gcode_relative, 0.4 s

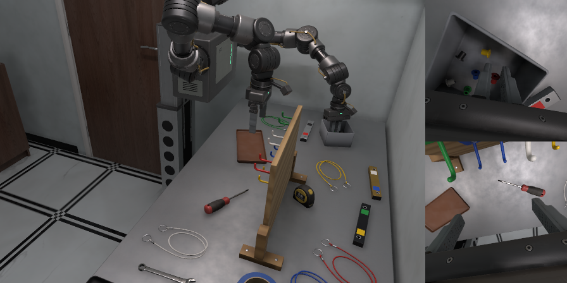R 410 -424 292, 0 0 -100, 0 -100 0, 110. L 657 73 44, 8 -11 -99, -81 -59 0, 15. Base. Camera 638 -1408 814, -31 80 -52, 93 38 2

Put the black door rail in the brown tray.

T2 G91 G1 X-7.8 Y-4.3 Z72.2 A0.0 B0.0 C0.0 S0.5
